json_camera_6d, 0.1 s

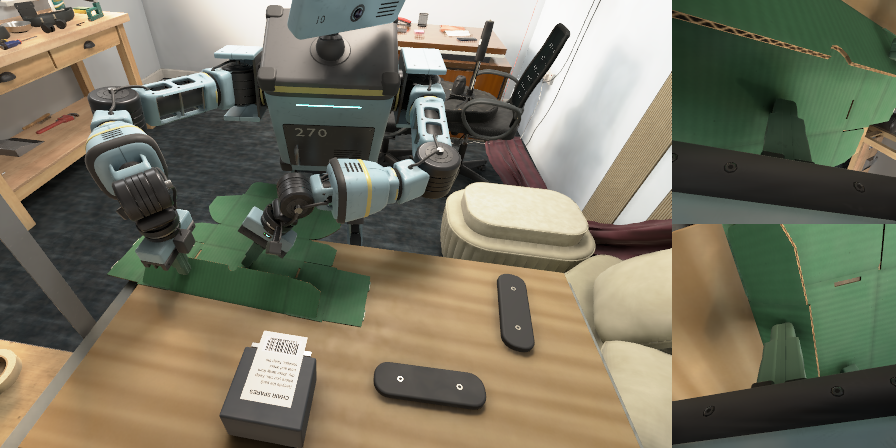R -317 91 726, -1 67 74, 19 -73 66, 0. L -199 82 794, -57 66 48, -81 -54 -22, 0. Base. Camera 627, 3 -75 -66
{"right": {"position": [-0.317, 0.091, 0.726], "rotation": [-0.981, -0.152, 0.122, 0.194, -0.727, 0.659], "gripper": 0.000}, "left": {"position": [-0.199, 0.082, 0.794], "rotation": [-0.118, 0.515, -0.849, -0.812, -0.542, -0.216], "gripper": 0.000}, "base": [0.000, 0.000, 0.000]}

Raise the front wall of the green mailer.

{"right": {"position": [-0.317, 0.098, 0.744], "rotation": [-0.983, -0.146, 0.115, 0.186, -0.761, 0.622], "gripper": 0.000}, "left": {"position": [-0.201, 0.093, 0.802], "rotation": [-0.118, 0.518, -0.847, -0.821, -0.531, -0.210], "gripper": 0.000}, "base": [0.000, 0.000, 0.000]}
